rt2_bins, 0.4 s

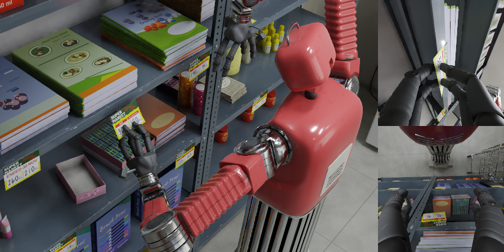R 291 1 1356, 0 0 -100, 0 100 0, 126, tips 18 -74 147, 18 74 147, -18 74 147, -18 -74 147. L 399 352 1228, 73 -24 64, -67 -10 73, 0, tips 18 3 144, 18 -6 146, -18 -4 146, -18 5 145. Camera -472 1240 2294, 45 -62 -64, -76 -64 8

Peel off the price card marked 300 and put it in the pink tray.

0 128 128 128 128 128 128 0 128 128 128 128 128 128 128 128 128 128 128 128 126 130 112 124 136 133 255 128 128 128 128 128 128 128 128 128 128 128 128
